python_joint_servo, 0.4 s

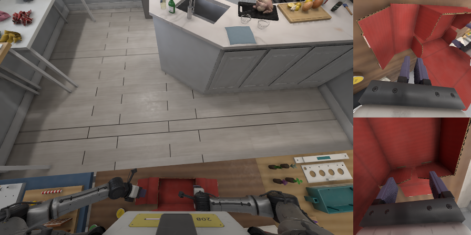R joints 2 38 -92 118 0 -80 3, 39 -123 86, 0 0 -100, 100 -2 0, 74. L joints -7 61 -70 118 59 -36 35, 53 199 120, -28 -57 -77, -1 -80 60, 14. Torso joints 600. Base. Head 0 69. Camera 216 0 923, 36 0 -93, 0 -100 0
right.servo_j([0.027, 0.659, -1.605, 2.067, 0.008, -1.404, 0.048])
right.gripper.move(0.074)
left.servo_j([-0.126, 1.062, -1.223, 2.065, 1.023, -0.635, 0.605])
left.gripper.move(0.014)
torso.move(0.600)
base.move(0.000, 0.000, 0.000)
head.move(0.002, 1.199)

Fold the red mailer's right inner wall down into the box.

right.servo_j([0.029, 0.657, -1.604, 2.058, 0.009, -1.398, 0.047])
left.servo_j([-0.190, 1.135, -1.137, 1.825, 1.833, -0.586, -0.284])
left.gripper.move(0.034)
torso.move(0.599)
